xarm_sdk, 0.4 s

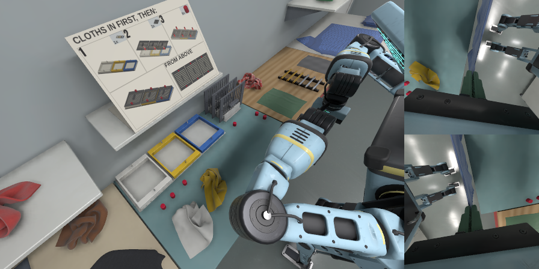R 323 -63 231, -1 0 -100, 100 0 -1, 2. L 319 158 229, -1 2 -100, -100 -1 0, 2. Base. Camera 282 596 821, 50 -42 -76, -71 -69 -9
right.set_servo_cartesian([322.7, -63.2, 231.3, -179.6, 0.2, 90.1])
right.set_gripper_position(18)
left.set_servo_cartesian([319.4, 158.2, 229.0, 179.7, 1.0, -89.5])
left.set_gripper_position(18)
base.move(0.0, 0.0, 0.0)

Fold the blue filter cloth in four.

right.set_servo_cartesian([325.0, -63.7, 190.8, -179.6, 0.3, 90.0])
right.set_gripper_position(0)
left.set_servo_cartesian([322.0, 158.9, 189.4, 179.8, 1.1, -89.5])
left.set_gripper_position(0)
base.move(0.0, 0.2, 0.0)
